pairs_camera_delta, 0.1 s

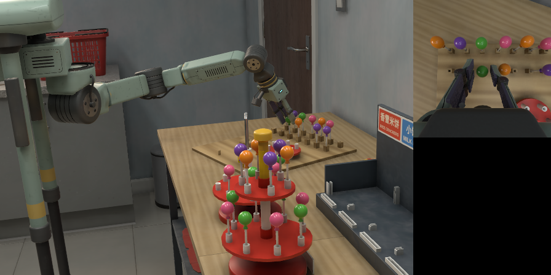R 272 -67 1812, 49 73 47, 49 21 -84, 34. Base. Camera 544, -6 -96 -28

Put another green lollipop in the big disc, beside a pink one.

position x=-1 y=+0 z=+0 grip=-16 | base forward=+0 left=+0 turn_left=+0.0
